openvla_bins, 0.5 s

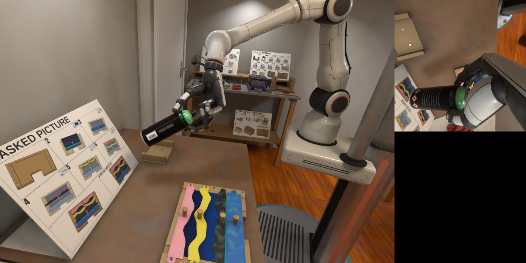R -42 -41 727, -68 65 -33, 50 75 44, 56, tips 22 20 177, 35 99 178, 9 96 178, -14 60 80, -31 60 73. Base. Camera 519, 7 -90 -43

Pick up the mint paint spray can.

144 157 85 155 66 149 78 128 128 128 128 128 128 128 128 128 128 128 128 128 128 128 128 128 128
